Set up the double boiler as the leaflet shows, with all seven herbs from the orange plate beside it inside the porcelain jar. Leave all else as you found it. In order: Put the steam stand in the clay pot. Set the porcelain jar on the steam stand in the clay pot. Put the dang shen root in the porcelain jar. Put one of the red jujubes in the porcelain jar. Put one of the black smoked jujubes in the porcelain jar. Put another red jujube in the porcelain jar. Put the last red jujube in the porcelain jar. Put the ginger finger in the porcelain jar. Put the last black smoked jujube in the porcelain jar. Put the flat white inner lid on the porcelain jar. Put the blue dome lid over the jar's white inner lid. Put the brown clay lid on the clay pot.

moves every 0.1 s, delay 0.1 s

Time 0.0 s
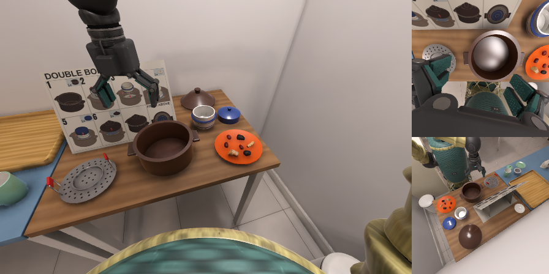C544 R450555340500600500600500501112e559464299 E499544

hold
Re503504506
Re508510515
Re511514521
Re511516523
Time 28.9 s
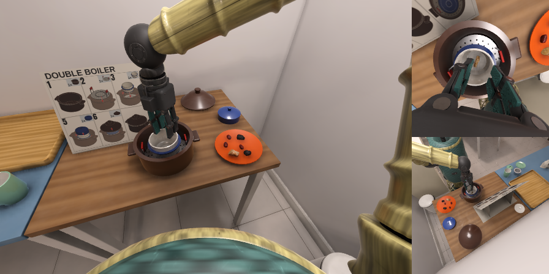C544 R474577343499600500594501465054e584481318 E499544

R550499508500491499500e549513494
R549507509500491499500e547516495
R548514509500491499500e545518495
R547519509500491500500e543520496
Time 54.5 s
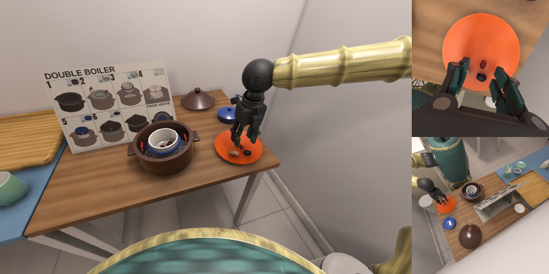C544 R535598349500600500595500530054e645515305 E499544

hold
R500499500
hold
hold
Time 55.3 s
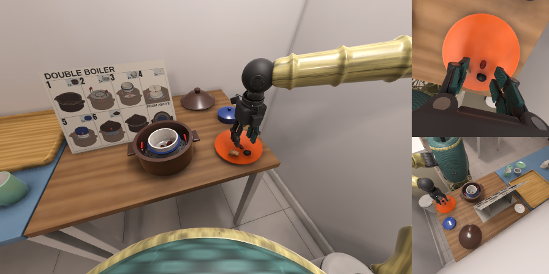C544 R535598349500600500596500529054e645515305 E499544

hold
hold
R500505507500500500474
R499512513
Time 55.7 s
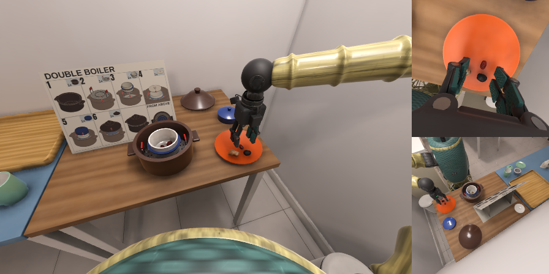C544 R535600351500600500596500529048e644515306 E499544

R499519513
R499522508e497509511
R499519503e499509508
R500514500e499506505
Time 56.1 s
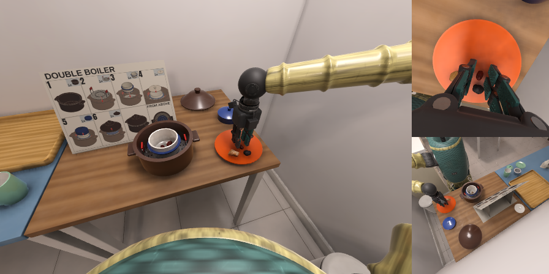C544 R534607354500600500596500529028e643518310 E499544

R500507499
hold
hold
R500500500500500500481
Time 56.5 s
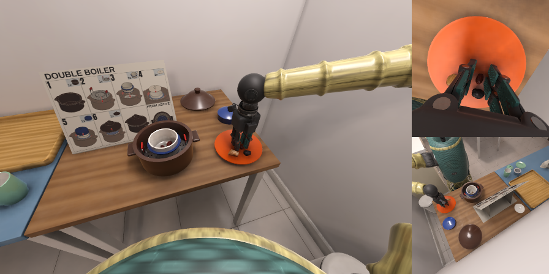C544 R534610354500600500596500529028e643519311 E499544

hold
hold
hold
hold
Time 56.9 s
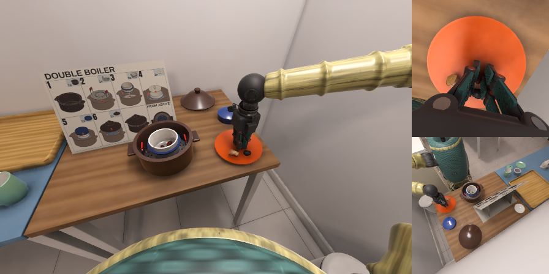C544 R535610354500600500596500529013e643519311 E499544

hold
hold
hold
R500499500
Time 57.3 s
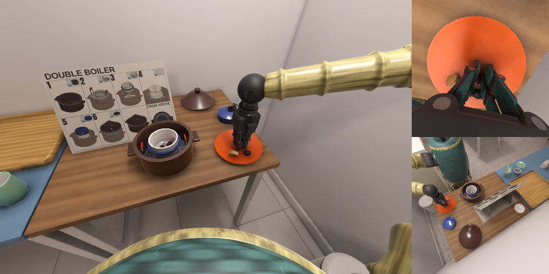C544 R535610354500600500596500529013e643519311 E499544

hold
hold
hold
R500490500
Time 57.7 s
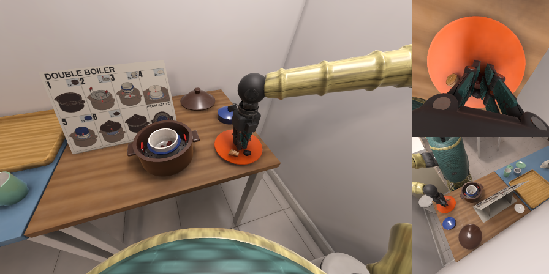C544 R535609354500600500596500529013e643519311 E499544

R499479500
R496470499500498500500e499490493
R491467498500496500500e495489496
R479468496500494500500e485484503
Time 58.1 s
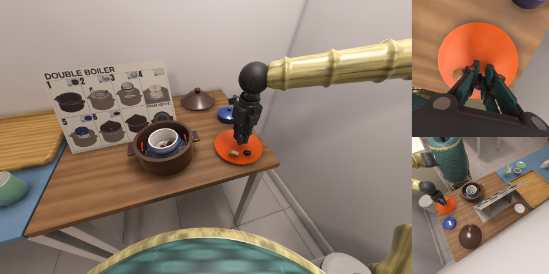C544 R533598354500600500595500532013e642515308 E499544

R466471494500493500500e474480511
R456476493500492499500e466479517
R453482492499493500500e462481520
R452487491499493500500e461483520
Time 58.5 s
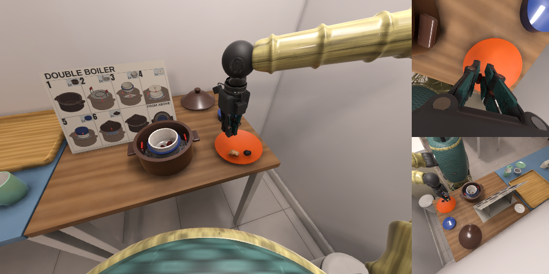C544 R516587351501600500591499542013e629506315 E499544

R451489491500493501500e460485520
R450492491500492501500e458487520
R450493492500492501500e457489519
R450496491500493501500e455491518
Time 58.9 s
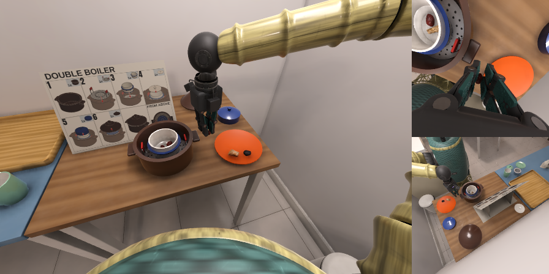C544 R495584347501600500585500552013e610500323 E499544

R450497491500493501500e455493517
R450498491500493500500e454494517
R451499492500493500500e455496515
R456500492500493501500e460497512
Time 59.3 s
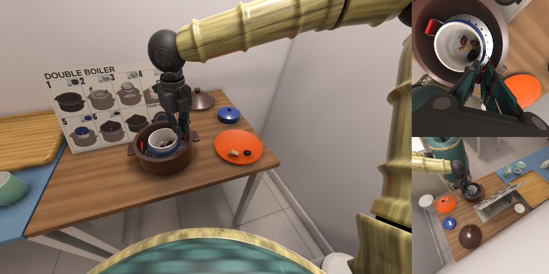C544 R473583343501600500579499561013e590497330 E499544

R465501493500495501500e468499509
R479500496e481500505
R491501499500499501500
R498500500
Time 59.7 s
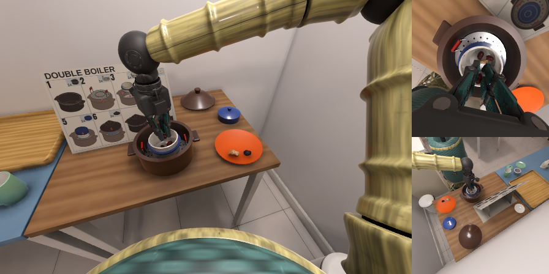C544 R463583341500600500576500565013e580496333 E499544

hold
hold
R499504501
R499509501
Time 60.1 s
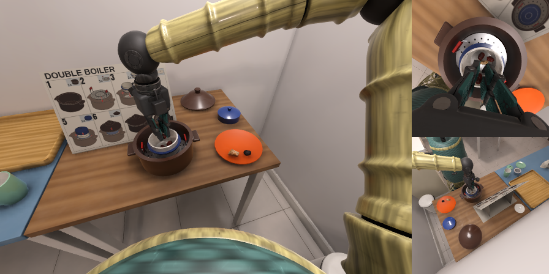C544 R463583342500600500576500565013e580496333 E499544

R499511500
R499512500
R499518500e496506506
R500524500e496509508
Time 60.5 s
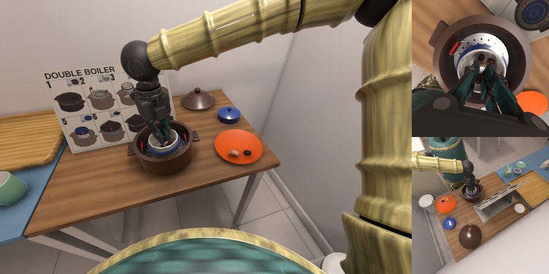C544 R462591342500600500576500565013e579498335 E499544

R500523500e496509507
R500518499500500500510e496507505
R500509499501500500509e498503503
R500503500e499501501
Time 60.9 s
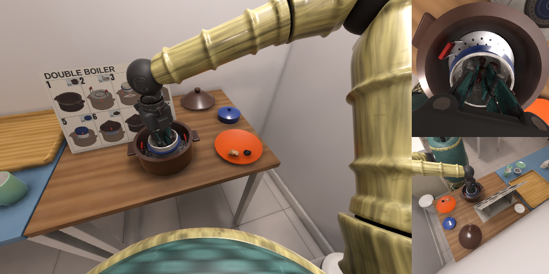C544 R463598341500600500576500565023e577501337 E499544

R500500500500500500500
hold
hold
R500489500
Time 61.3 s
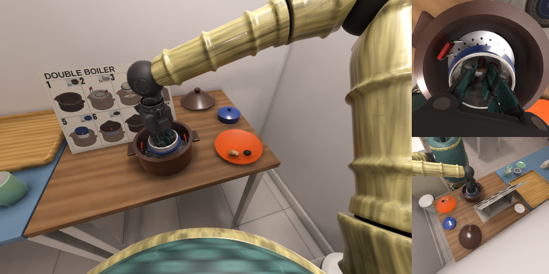C544 R463597342500600500576500565022e577501337 E499544

R500478500
R500468499500498500500e506491492
R501465499500496500532e509493492
R510469500500494500500e516494492
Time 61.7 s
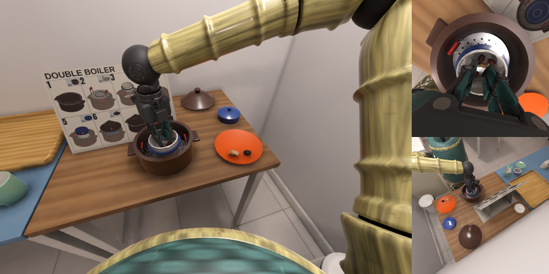C544 R463585341500600500574500567023e580497334 E499544

R521477500500493500500e525498492
R535487500500492500500e537503491
R546495500500491499500e546509490
R550502500500491500500e550514490
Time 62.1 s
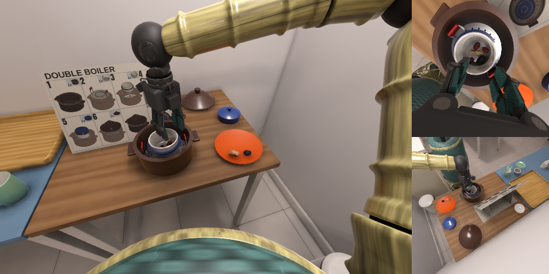C544 R477579341500600501566500575055e595498330 E499544

R550508499500491500500e550517489
R550513500499490499500e548519489
R549516500499490499500e546521488
R547518500500490499500e545523487
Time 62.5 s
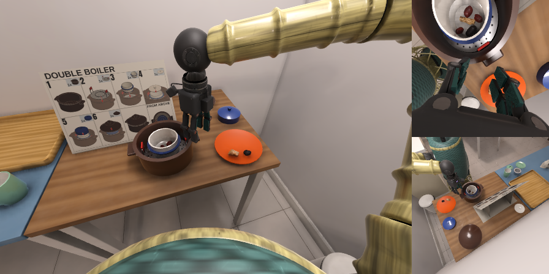C544 R498583341499600500554500584054e617507325 E499544

R547520499500491499500e544524485
R546522499500491499500e543525484
R544523499500490500500e542526482
R538521499500491500500e534525484
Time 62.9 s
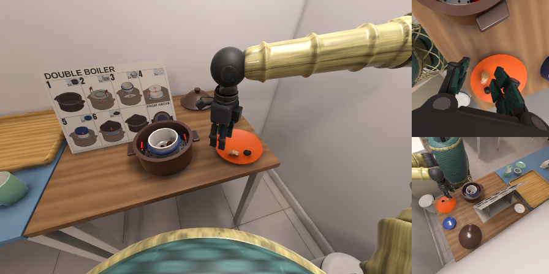C544 R520594341499600500540500592055e636518317 E499544

R530518500500494499500
R518511500500497499500
R508505500
hold
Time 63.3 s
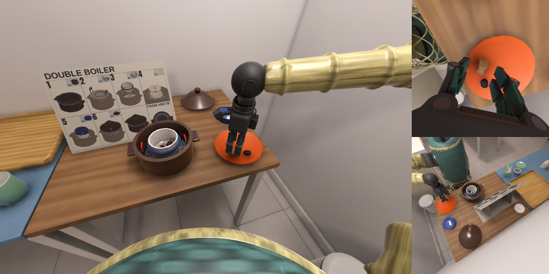C544 R527598341500600500536500593055e644524313 E499544

hold
hold
R500506501500502500485
R501513502500505500500
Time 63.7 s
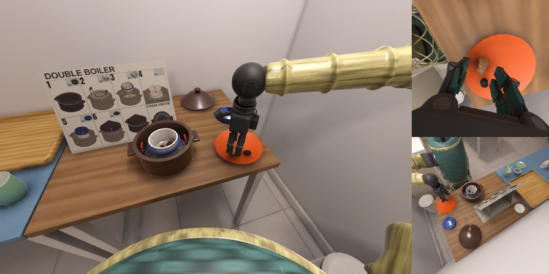C544 R527599341500600500537500593052e644524313 E499544

R501518502500506500500
R500519500500505500500e499509506
R500517500
R500512500500501500500
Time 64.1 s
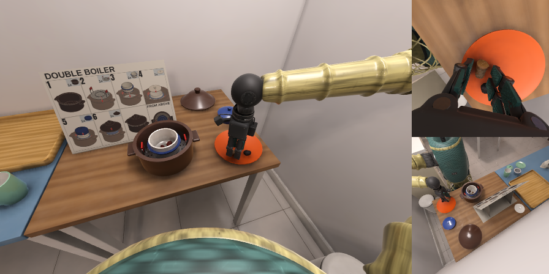C544 R528607342500600500543500590040e644527315 E499544

R500505500
hold
hold
R500500500500500500485
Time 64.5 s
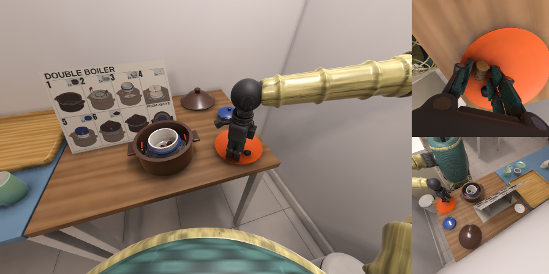C544 R528608342500600500544500590040e644527316 E499544

hold
hold
hold
hold
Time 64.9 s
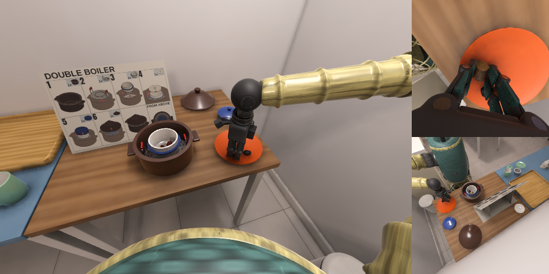C544 R528608342500600500544500590028e644527316 E499544

R499500500500500500496
hold
hold
hold
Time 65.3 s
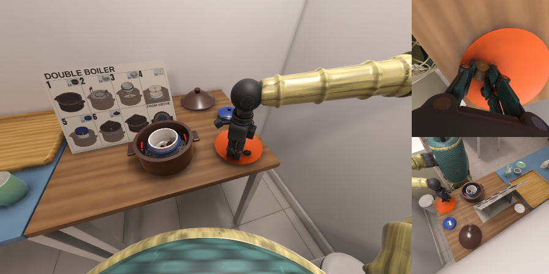C544 R528608342500600500544500590028e643527316 E499544

R500489499
R499477499
R494468500500498500500e496487496
R487465500500496499500e490485501
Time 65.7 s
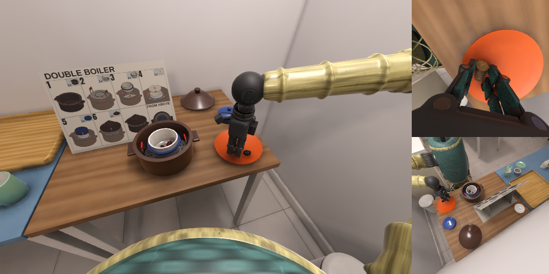C544 R526598342500600500542500591028e643524314 E499544

R474467500500496499500e479479509
R462470500500496500500e467476516
R453476499500495500500e459477522
R450483500500495500500e456481524
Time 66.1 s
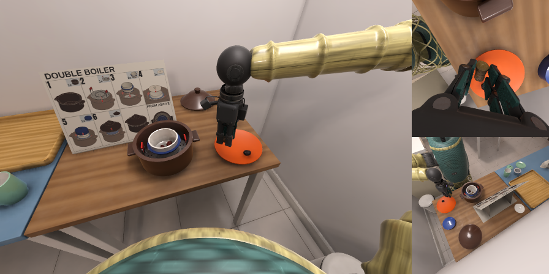C544 R512587342501600500537500593028e630514320 E499544

R450487500500495501500e454484523
R449490500500495501500e453486522
R448493499500495501500e451488521
R447496500500495500500e450491521
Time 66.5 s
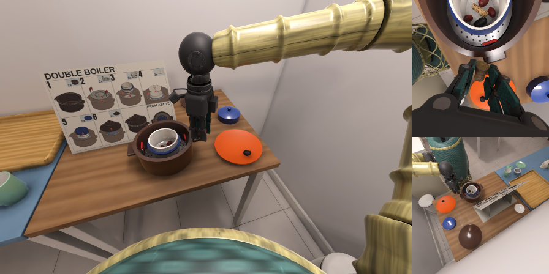C544 R490583342501600500530500596028e609508330 E499544

R448498500500495501500e450493518
R449500500500495501500e451496517
R454501500501496501500e456498514
R462501500501496501500e464499510
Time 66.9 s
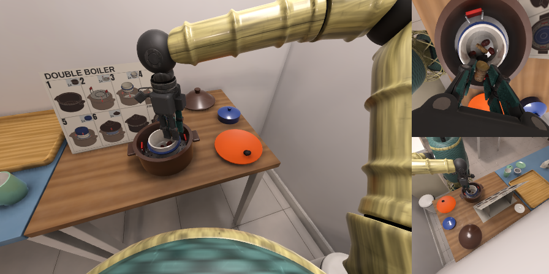C544 R467583341501600500522500597028e588505337 E499544

R478501500
R491501500
hold
hold
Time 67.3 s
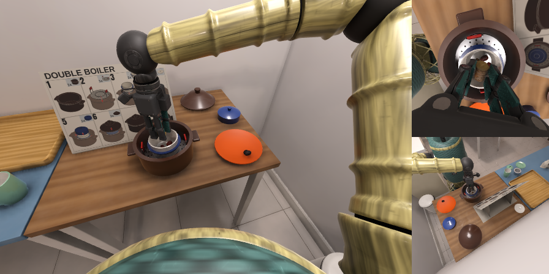C544 R462583342500600500521500598028e582505339 E499544

hold
R500508500
R501518501
R500526501e497511508
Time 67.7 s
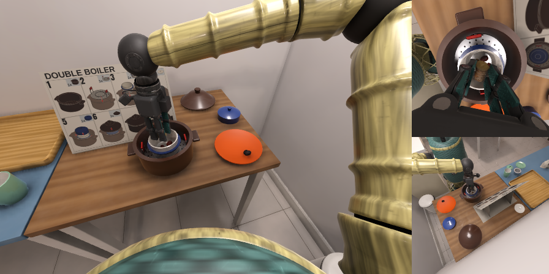C544 R462587342500600500521500598028e582506340 E499544

R500528500e497513509
R500524499e497510507
R500516500500500500510e498506504
R500507500500500500509e499503502
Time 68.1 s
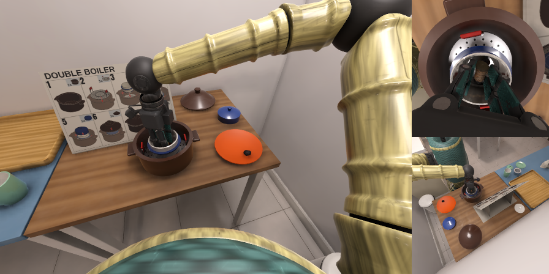C544 R462597342500600500521500598030e580510343 E499544

hold
hold
hold
hold
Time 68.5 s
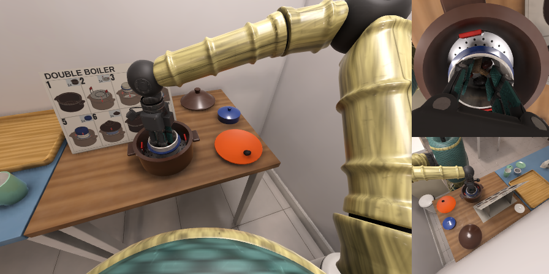C544 R463597342500600500521500598037e580510343 E499544

hold
hold
R500489500
R500477500
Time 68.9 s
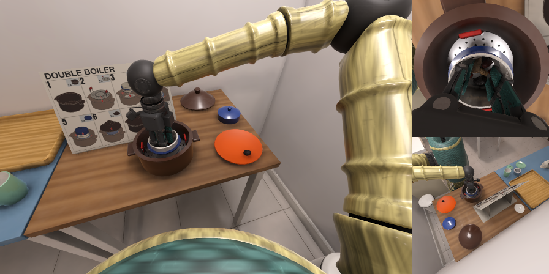C544 R463596342500600500521500598037e581510342 E499544

R500467499500499500500e505489492
R502465499500498500517e507491493
R513470500500497500500e516493491
R526477500500496500500e527496489
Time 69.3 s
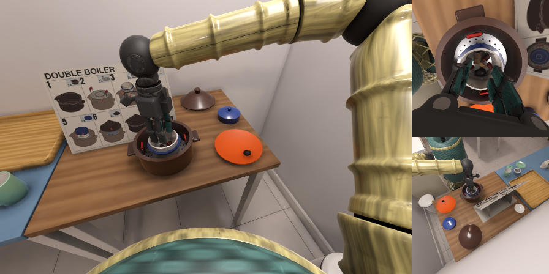C544 R466581342500600501517500598054e585505339 E499544

R540486500500496500500e540502488
R548493500500495500500e548507487
R551500500500495499500e550511486
R552505500499495499500e550514485
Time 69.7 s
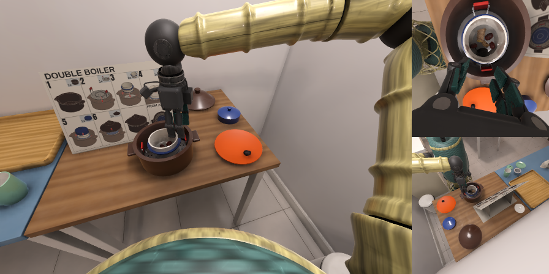C544 R484578342500600501511499599054e604508333 E499544

R551509500499495499500e550517484
R551512500500495499500e549519482
R551515500500495499500e548521480
R550516500500495499500e547523479
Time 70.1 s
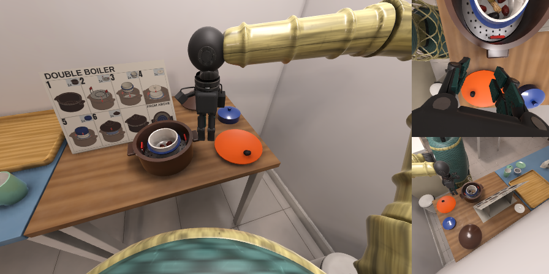C544 R509583342500600500503500600054e626516325 E499544

R549518500500495499500e545524478
R549519500500495499500e544525475
R548520500500495500500e542527473
R546521500499495500500e540527472
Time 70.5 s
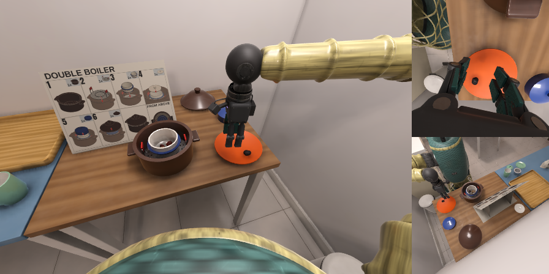C544 R530592342499600500495500600054e645528314 E499544

R540520500500496499500e533524475
R532517500500497499500e525520479
R519510500500498499500e515512487
R508504500
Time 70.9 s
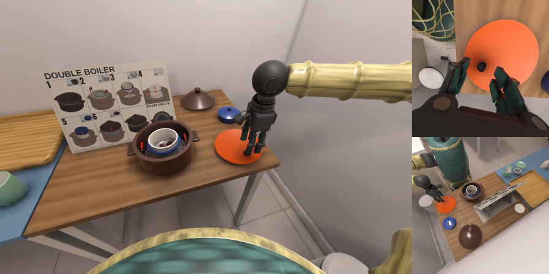C544 R541598342499600500491500600054e657536304 E499544

R502501500
hold
hold
hold
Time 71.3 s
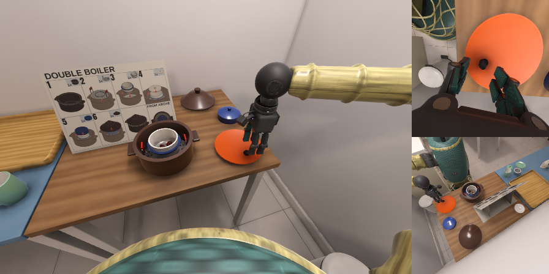C544 R542598342500600500491500600054e657536304 E499544

hold
R492504501500498500481
R485510501500497500500
R485518501500496500500
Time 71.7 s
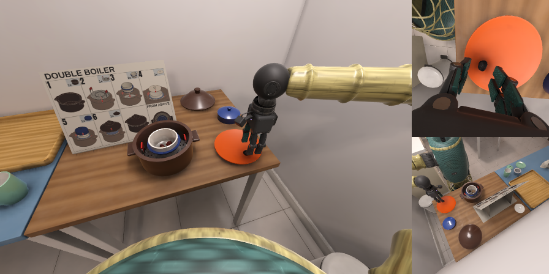C544 R539600342500600500489500599035e655536307 E499544

R491521500500496500500
R496519500e498509508
R499514500e500509504
R500508500
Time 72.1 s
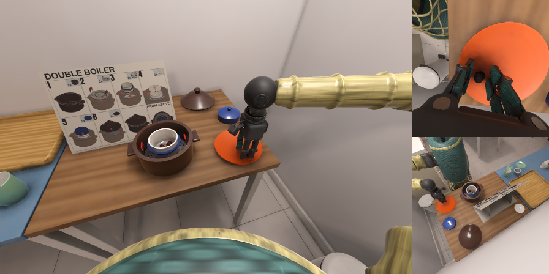C544 R537608342500600500485500599035e653539311 E499544

hold
hold
R499499500500500500479
hold
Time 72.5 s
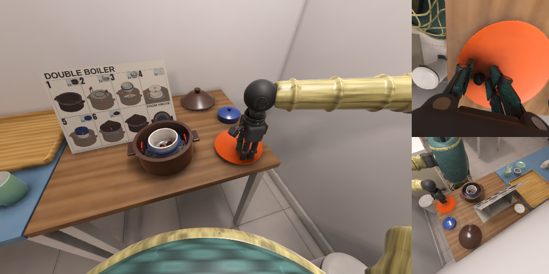C544 R537609342500600500485500599032e653539311 E499544

hold
hold
hold
hold
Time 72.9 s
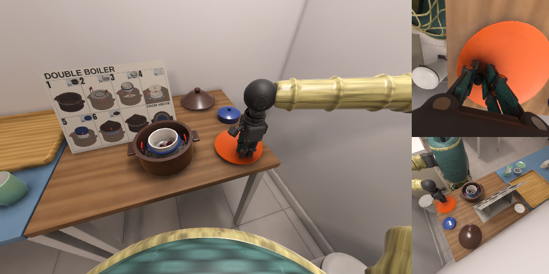C544 R537609342500600500485500599020e653539311 E499544

R500490500
R499479500500501500500
R495469500500503500500e496486498
R490466500500505500500e491482501
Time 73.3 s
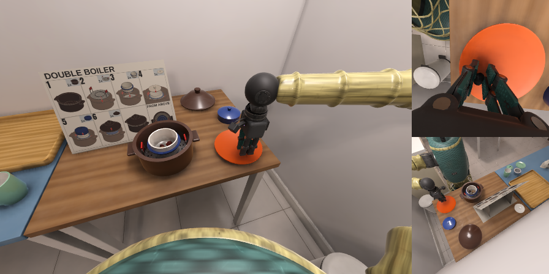C544 R536601342500600500487500599020e652535310 E499544

R477467500500507500500e480477511
R463470500500509500500e468473520
R455477500500509499500e460472526
R452482499500509500500e457474526
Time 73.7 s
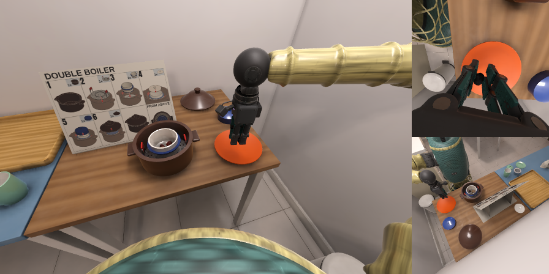C544 R523588342501600500499500600020e640524317 E499544

R451486499500509501500e456475524
R449490500500509501500e454477523
R448492500500509500500e453478522
R448494500500509501500e451482521
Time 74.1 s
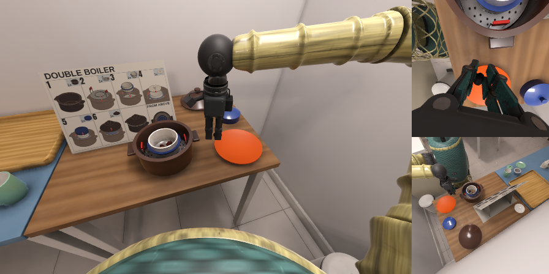C544 R498583342501600500515500599020e620514327 E499544

R449496500500508501500e452484518
R449497500500508501500e450486517
R448499500500509501500e450487515
R449500499501509501500e450489513
